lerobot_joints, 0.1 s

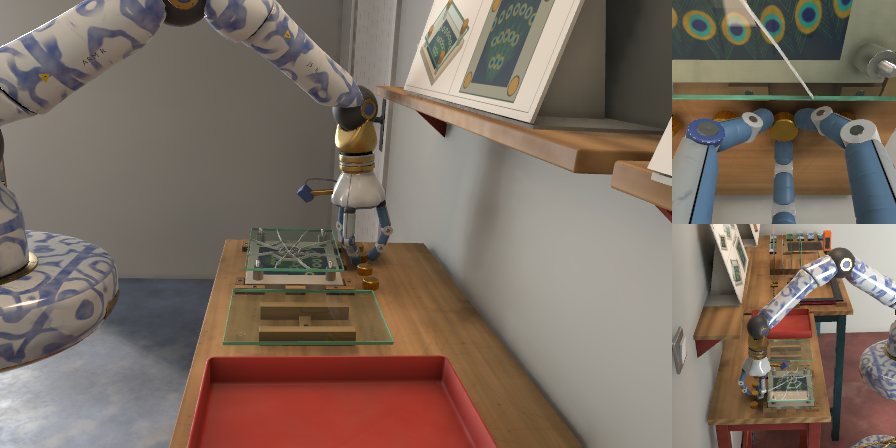R joints -9 48 17 79 -19 51 -29, 610 183 17, 10 0 -99, 49 87 5, 23, tips 0 -19 147, 17 10 147, -17 10 147. Torso joints 498. Base. Camera 462 -717 342, 11 95 -29, 99 -10 6
{"j1.pos": -8.8, "j2.pos": 47.6, "j3.pos": 16.9, "j4.pos": 78.7, "j5.pos": -18.7, "j6.pos": 50.8, "j7.pos": -29.5, "grip.pos": 16, "thumb_x.pos": 0.0, "thumb_y.pos": -19.3, "thumb_z.pos": 146.7, "index_x.pos": 16.6, "index_y.pos": 9.7, "index_z.pos": 146.6, "middle_x.pos": -17.3, "middle_y.pos": 9.6, "middle_z.pos": 147.3, "t1.pos": 498.3, "forward.pos": 0.0, "left.pos": 0.0, "turn_left.pos": 0.0}

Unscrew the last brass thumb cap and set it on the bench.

{"j1.pos": -9.0, "j2.pos": 45.9, "j3.pos": 16.5, "j4.pos": 77.8, "j5.pos": -17.4, "j6.pos": 53.2, "j7.pos": -26.9, "grip.pos": 20, "thumb_x.pos": 0.0, "thumb_y.pos": -23.3, "thumb_z.pos": 146.2, "index_x.pos": 20.1, "index_y.pos": 11.7, "index_z.pos": 146.1, "middle_x.pos": -20.8, "middle_y.pos": 11.6, "middle_z.pos": 146.8, "t1.pos": 498.4, "forward.pos": 0.0, "left.pos": -0.1, "turn_left.pos": 0.0}
